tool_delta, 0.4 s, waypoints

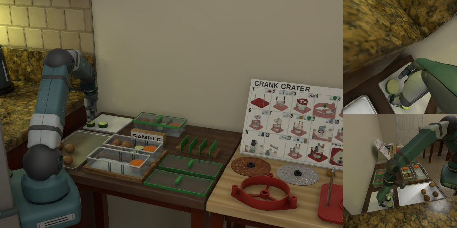R -363 749 1808, -2 98 -21, 7 21 98, 32, tips 15 14 124, 15 79 125, 6 43 74. Base. Camera 797, 0 38 93, 100 1 0

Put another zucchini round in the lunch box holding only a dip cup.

R501503517500500500501t500500500i500500500m500500499
